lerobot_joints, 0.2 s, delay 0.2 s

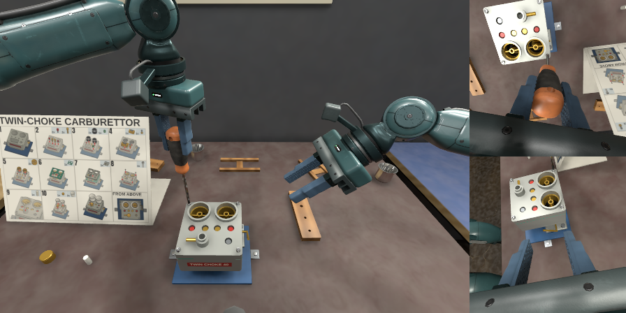R joints 96 62 -94 114 125 -55 -48, 415 -118 219, 1 72 -70, 100 0 1, 43. L joints 107 30 -85 94 106 -102 -136, 450 108 293, 0 0 -100, 38 93 0, 31. Torso joints 376. Base. Head 0 37. Camera 116 0 518, 80 0 -60, 0 -100 0
{"right_j1.pos": 95.6, "right_j2.pos": 61.5, "right_j3.pos": -94.3, "right_j4.pos": 113.9, "right_j5.pos": 124.7, "right_j6.pos": -54.8, "right_j7.pos": -48.4, "right_grip.pos": 39, "left_j1.pos": 107.1, "left_j2.pos": 30.2, "left_j3.pos": -85.4, "left_j4.pos": 94.3, "left_j5.pos": 105.8, "left_j6.pos": -101.9, "left_j7.pos": -135.8, "left_grip.pos": 28, "t1.pos": 376.2, "forward.pos": 0.0, "left.pos": 0.0, "turn_left.pos": 0.0, "pan.pos": -0.1, "tilt.pos": 37.0}

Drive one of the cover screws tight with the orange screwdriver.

{"right_j1.pos": 95.5, "right_j2.pos": 61.6, "right_j3.pos": -94.3, "right_j4.pos": 114.0, "right_j5.pos": 124.7, "right_j6.pos": -54.8, "right_j7.pos": -48.5, "right_grip.pos": 39, "left_j1.pos": 107.8, "left_j2.pos": 30.2, "left_j3.pos": -85.5, "left_j4.pos": 94.0, "left_j5.pos": 106.5, "left_j6.pos": -101.9, "left_j7.pos": -133.4, "left_grip.pos": 0, "t1.pos": 376.6, "forward.pos": -0.1, "left.pos": 0.1, "turn_left.pos": 0.0, "pan.pos": -0.1, "tilt.pos": 37.0}
